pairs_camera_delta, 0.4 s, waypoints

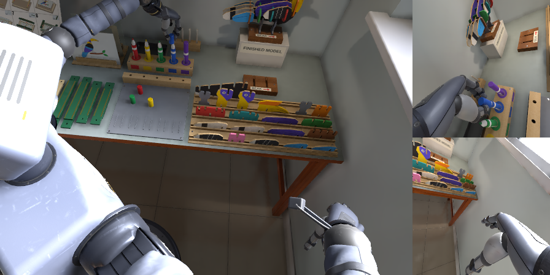R 282 221 664, -7 55 83, 69 -58 44, 96, tips 15 -12 123, 21 106 124, 4 106 125, -13 107 122, -28 104 102. L -142 -409 1089, -8 57 82, -74 52 -43, 12, tips 16 -33 124, 24 -61 125, 7 -60 126, -10 -41 58, -22 -41 52. Base. Camera 1649, 6 -55 -83

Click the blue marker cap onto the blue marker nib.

R: position x=+0 y=+0 z=+0 | L: position x=+5 y=-13 z=+7 rotation rx=+0.4 ry=-2.1 rz=-2.9 grip=-12 thumb thumb_x=+0 thumb_y=-13 thumb_z=-4 index index_x=-1 index_y=+6 index_z=-2 middle middle_x=+0 middle_y=+7 middle_z=-3 ring ring_x=+0 ring_y=+0 ring_z=-1 little little_x=+0 little_y=-1 little_z=-1 | base forward=+0 left=+0 turn_left=-0.1
